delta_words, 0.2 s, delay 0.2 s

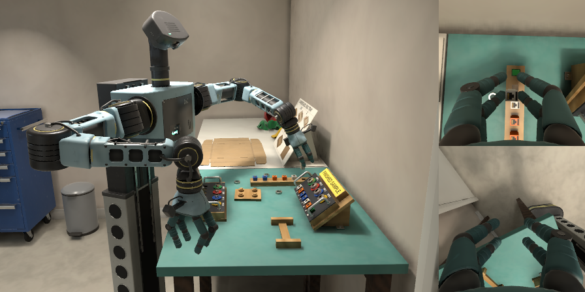R -76 450 802, 0 100 0, -86 0 50, 38, tips 18 -27 131, 19 27 131, -19 26 131, -19 -26 131. L 344 463 1464, 42 91 0, 0 0 -100, 15, tips 19 15 131, 19 -16 131, -19 -17 132, -19 17 131. Base. Camera 561, -1 26 97, 100 3 0

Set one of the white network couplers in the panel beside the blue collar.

R left 1 up 1 away 1 tipaway 0 open 1t500500500i500501500m500500500r500500500 L left 1 away 1 tipaway 0 open 1t500500500i500500500m500508497r500493498 B475488582
